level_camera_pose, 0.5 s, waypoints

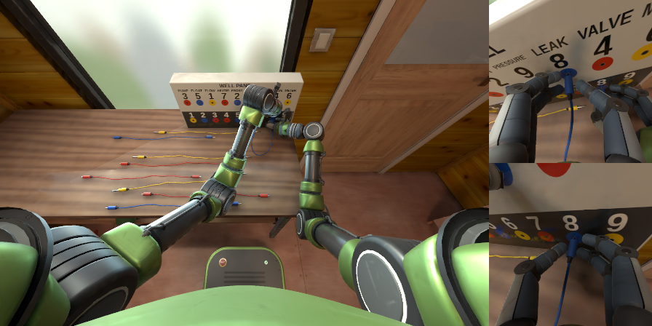R 142 566 621, -29 47 83, 96 12 26, 18, tips 0 -14 146, 12 26 147, -12 16 147. L 87 463 621, -9 56 83, 91 38 -16, 19, tips 0 16 146, 12 -22 146, -12 -17 147. Base. Head 0 56. Camera 638, 0 83 55, 100 0 0
R536642405471547583596512526018t500500500i500500500m500500500 L522616405491556583591538484019t500500500i500500500m500500500 B500500500 E500500

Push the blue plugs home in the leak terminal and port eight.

R535643401472547584596511525018t500496500i500491500m500501500 L522617401500554584589538475018t500501500i500504500
